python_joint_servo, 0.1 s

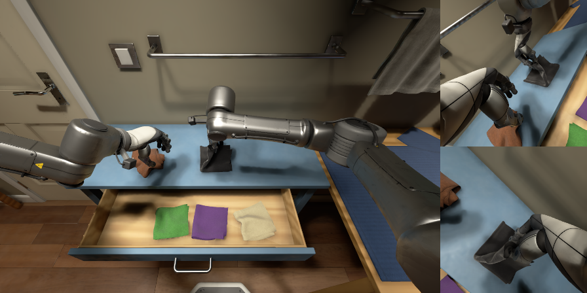R joints 66 29 -68 105 52 -89 76, 605 21 893, -29 -5 -95, 94 15 -30, 0, tips 17 43 134, 25 58 136, 6 57 135, -11 53 131. L joints 94 79 -127 139 3 -39 101, 519 197 952, 13 -7 -99, -88 46 -14, 47, tips 13 -19 134, 25 -82 135, 7 -82 135, -11 -83 131. Torso joints 714. Base. Head 0 47. Camera 135 2 1412, 68 0 -73, 0 -100 0
right.servo_j([1.151, 0.499, -1.191, 1.826, 0.910, -1.551, 1.320])
right.gripper.move(0.000)
right.move_thumb(0.017, 0.043, 0.134)
right.move_index(0.025, 0.058, 0.136)
right.move_middle(0.006, 0.057, 0.135)
right.move_ring(-0.011, 0.053, 0.131)
left.servo_j([1.640, 1.375, -2.214, 2.425, 0.052, -0.675, 1.771])
left.gripper.move(0.047)
left.move_thumb(0.013, -0.019, 0.134)
left.move_index(0.025, -0.082, 0.135)
left.move_middle(0.007, -0.082, 0.135)
left.move_ring(-0.011, -0.083, 0.131)
torso.move(0.714)
base.move(0.000, 0.000, 0.000)
head.move(-0.001, 0.820)

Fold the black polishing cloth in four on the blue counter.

right.servo_j([1.161, 0.483, -1.192, 1.756, 0.952, -1.524, 1.261])
right.move_thumb(0.018, 0.053, 0.131)
right.move_index(0.023, 0.051, 0.133)
right.move_middle(0.006, 0.056, 0.133)
left.servo_j([1.637, 1.374, -2.213, 2.424, 0.050, -0.675, 1.772])
left.gripper.move(0.046)
left.move_thumb(0.013, -0.020, 0.134)
torso.move(0.715)
head.move(-0.003, 0.821)
